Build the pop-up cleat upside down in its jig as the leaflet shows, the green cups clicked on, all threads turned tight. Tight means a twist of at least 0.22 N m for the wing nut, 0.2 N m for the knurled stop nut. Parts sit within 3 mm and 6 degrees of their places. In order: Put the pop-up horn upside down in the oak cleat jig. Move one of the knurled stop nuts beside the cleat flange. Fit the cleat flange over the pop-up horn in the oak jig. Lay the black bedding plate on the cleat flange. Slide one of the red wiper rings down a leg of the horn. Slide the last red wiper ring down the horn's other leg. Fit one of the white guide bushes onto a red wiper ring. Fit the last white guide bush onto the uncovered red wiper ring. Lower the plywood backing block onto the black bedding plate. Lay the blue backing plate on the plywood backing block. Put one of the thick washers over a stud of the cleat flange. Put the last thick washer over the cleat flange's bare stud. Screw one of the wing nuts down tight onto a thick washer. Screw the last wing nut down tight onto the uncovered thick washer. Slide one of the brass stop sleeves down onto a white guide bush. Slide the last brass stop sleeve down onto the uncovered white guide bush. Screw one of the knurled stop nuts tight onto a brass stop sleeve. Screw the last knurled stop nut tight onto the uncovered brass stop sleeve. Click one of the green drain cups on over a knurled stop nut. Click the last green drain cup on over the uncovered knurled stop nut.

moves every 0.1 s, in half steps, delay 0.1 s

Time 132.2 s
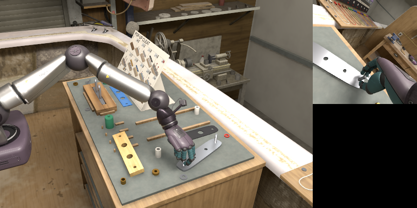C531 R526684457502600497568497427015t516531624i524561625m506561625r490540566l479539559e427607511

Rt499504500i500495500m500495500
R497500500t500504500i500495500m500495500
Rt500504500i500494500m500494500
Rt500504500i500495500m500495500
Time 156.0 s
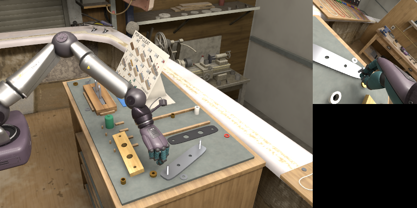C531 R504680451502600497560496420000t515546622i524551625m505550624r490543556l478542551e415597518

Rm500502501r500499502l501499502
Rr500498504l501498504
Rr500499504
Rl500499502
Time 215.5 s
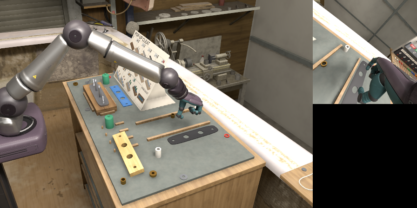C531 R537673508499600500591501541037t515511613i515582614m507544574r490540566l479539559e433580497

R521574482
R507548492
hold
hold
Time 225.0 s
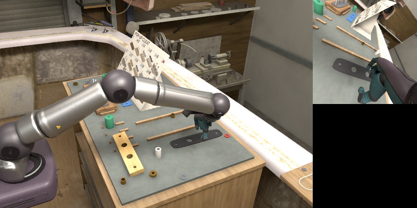C531 R545681489500600500484500599037t515511613i515583614m507544574r490540566l479539559e472600440

R476528535
R487516517501484502500
hold
R497500500
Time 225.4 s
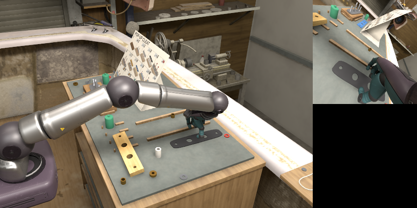C531 R540685497500600500462500592037t515511613i515583614m507544574r490540566l479539559e474607445

R497500500500500500500
hold
R497502500
R496516498
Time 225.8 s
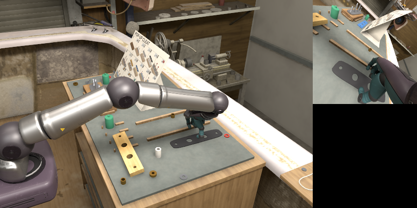C531 R540685498500600500461500592037t515511613i515583614m507544574r490540566l479539559e474608445

R496532498
R496544498
R498548497
R499540498
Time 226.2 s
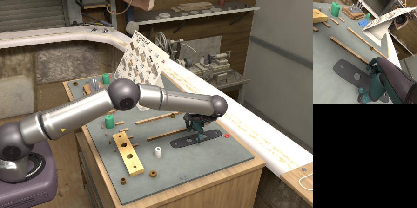C531 R540690498500600500462500592037t515511613i515583614m507544574r490540566l479539559e475610445

R499532498
R499520498
hold
Rt500499501i500500501
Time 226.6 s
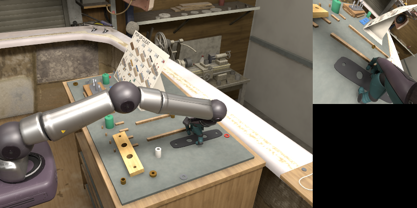C531 R540693498500600500462500592037t515511613i515583614m507544574r490540566l479539559e476612445

hold
hold
Rt501505494i501495494
hold
Rt501505495i501495495
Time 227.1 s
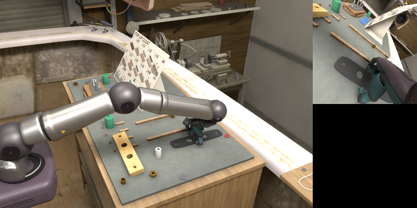C531 R540694498500600500462500592033t516514609i515580610m507544574r490540566l479539559e476613445

Rt500501500i500499500
Rt499503500i500496500m500499499r500500499l500500499
Rt500504500i501494500m500499497r500500497l500500498
R498498497l501500497
R498490497m500500497r500500497
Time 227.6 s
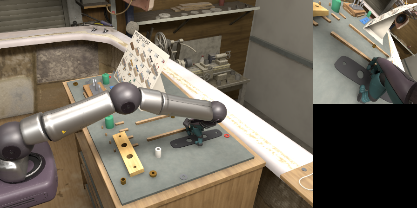C531 R540695498500600500461500592031t516515607i516580608m507543573r490540565l478539559e476613445

R498472497i500495499m500500497l500501498
R499450498
R489424506500504500500t500505499i500494499m500501498r500501498l500501498
R475408516500510500500
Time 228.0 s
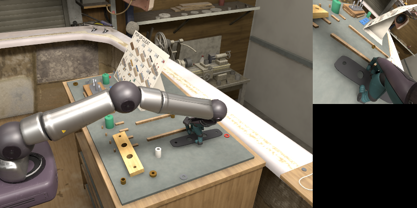C531 R540692497500600500462500592031t516515608i516579609m507543569r490540562l478540556e476611445

R450408537500520500500t500507498i501493498m500500497r500501498l500501498
R424424559500530500500t500508498i501492498m500500497r500501498l500501498e432380516
R398444578500540500500
R384460588500546500500i501491498m500501498r499501497l500500498
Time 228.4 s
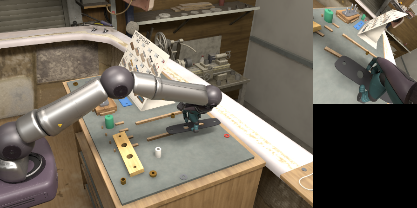C531 R534679502500600500469500595031t516516608i516579609m507544566r490541559l478541553e469597445

R376470594500550500500
R374474596500550500500
R373476597500550500500
R373474597500550500500
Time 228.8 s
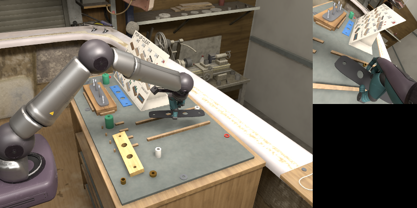C531 R516673517500600500495500600031t516516608i516579609m507545564r490542557l478541551e455579450

R373474597502552499500
R374474596502552499500e383450557
R374474596502552499500t499508498m500500499r500501499l500501499
R374474596500550500500
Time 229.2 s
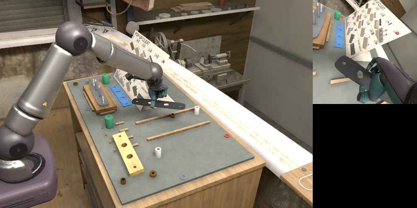C531 R497670533500600500523500597031t516516608i516579609m507545564r490542557l478541551e438569457

R374474596500550500500
R376474594500550500500e353498574
R379472595502550499500e348510573
R379474595502548499500e340526573
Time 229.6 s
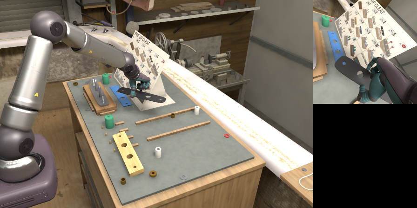C531 R478666548499600499548501588031t516516608i515580609m507545563r490543556l478542551e417565469

R379472595502550499500e332544575
R375472597500550497500
R373470597500552497500
R371470598500552497500
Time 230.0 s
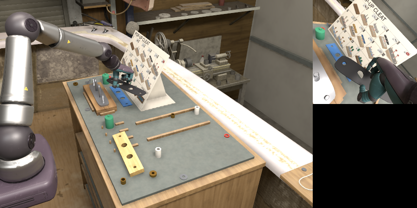C531 R459663564499600499570501572031t516516608i515580609m507545563r490543556l478542551e392571481

R374476596502550499500
R381490591502546499500
R399512575500540500500
R428534551500528500500
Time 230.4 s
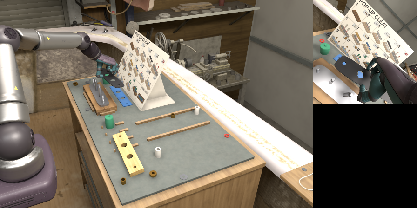C531 R442659578500600499585500553031t516516608i515580609m507545563r490543556l478542551e372584490

R460546527
hold
R494518502
hold
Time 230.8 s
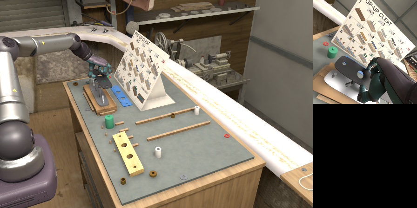C531 R431665586500600499592500540031t516516608i515580609m507545563r490543556l478542551e368594495

hold
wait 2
R500498497500502500500
R494498495
R479498488501502504500
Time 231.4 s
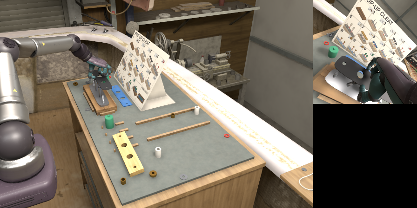C531 R431666587500600499592500540031t516516608i515580609m507545563r490543556l478542551e368595495

R468502484500500507500
R468514484
R478528487
R488542491
